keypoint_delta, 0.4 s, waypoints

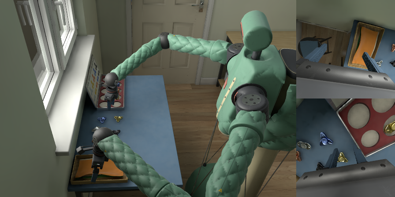R -221 1141 1343, -9 100 -1, 31 4 95, 45. L -218 1005 739, -26 97 -1, -5 0 100, 110. Base. Camera 1217, 1 63 78, 100 -2 0

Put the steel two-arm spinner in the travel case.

R470501433526499489466498494 L500500500
